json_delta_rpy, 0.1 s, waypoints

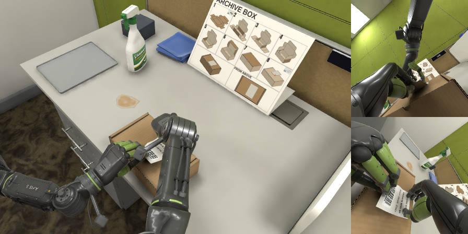R 605 -61 92, 20 -1 -98, 21 98 4, 30, tips 14 24 124, 21 70 125, 4 70 125, -12 69 122, -27 72 109. L 517 -62 106, 88 -2 -47, -47 -2 -88, 0, tips 15 -42 124, 20 -52 125, 4 -53 124, -12 -46 120, -27 -50 110. Base. Camera 291 -443 781, 44 48 -76, 74 -67 1

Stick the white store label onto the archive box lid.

{"right": {"position": {"x": -0.1, "y": -0.6, "z": -5.6}, "rotation": {"roll": 0.0, "pitch": 0.1, "yaw": -0.2}, "grip": 0.31, "thumb": {"thumb_x": 1.3, "thumb_y": 0.0, "thumb_z": 0.3}, "index": {"index_x": 0.0, "index_y": -0.1, "index_z": -0.4}, "middle": {"middle_x": 0.0, "middle_y": 0.1, "middle_z": 0.0}, "ring": {"ring_x": 0.0, "ring_y": 0.7, "ring_z": 0.0}, "little": {"little_x": -0.1, "little_y": 0.2, "little_z": 0.0}}, "left": {"position": {"x": 0.3, "y": 0.2, "z": 0.0}, "rotation": {"roll": -0.1, "pitch": 0.1, "yaw": 0.0}, "thumb": {"thumb_x": 2.5, "thumb_y": -14.1, "thumb_z": -5.6}, "index": {"index_x": 0.0, "index_y": 11.8, "index_z": -4.7}, "middle": {"middle_x": 0.5, "middle_y": 5.0, "middle_z": -2.4}, "ring": {"ring_x": -0.1, "ring_y": -1.2, "ring_z": 0.1}, "little": {"little_x": 0.0, "little_y": 0.1, "little_z": 0.0}}, "base": {"forward": 0.0, "left": 0.2, "turn_left": 0.0}}
